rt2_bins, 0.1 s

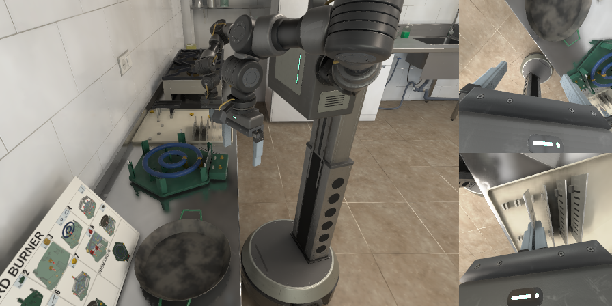R 328 -436 108, 0 0 -100, 95 -30 0, 2. L 418 324 383, 0 0 -100, 38 -93 0, 110. Base. Camera 622 927 790, -23 -81 -54, -96 28 -1

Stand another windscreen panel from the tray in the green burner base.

0 133 130 139 128 127 103 254 128 128 128 128 128 128 0 128 128 128
